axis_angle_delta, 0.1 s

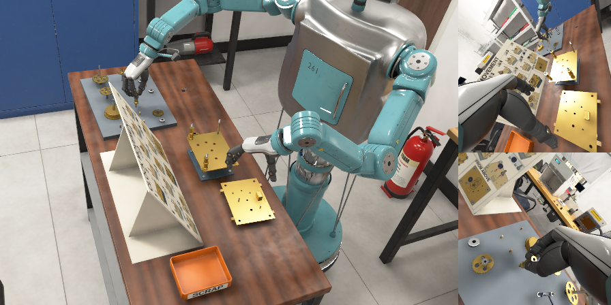R 538 -436 925, 0 0 -100, 100 0 0, 5, tips 15 36 124, 25 53 126, 7 58 125. L 559 122 1032, 0 0 -100, -42 91 0, 96, tips 15 12 123, 21 -106 124, 4 -106 125. Base. Camera 1267 646 1892, -55 -48 -68, -73 67 12

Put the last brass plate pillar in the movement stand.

right position: -0.7 2.1 1.1; gripper: 0.0; thumb: 0.1 0.8 -0.2; index: -0.2 -0.5 -0.2; middle: 0.0 -0.4 -0.2
left position: 0.0 0.0 0.0
base: 0.0 0.0 0.0
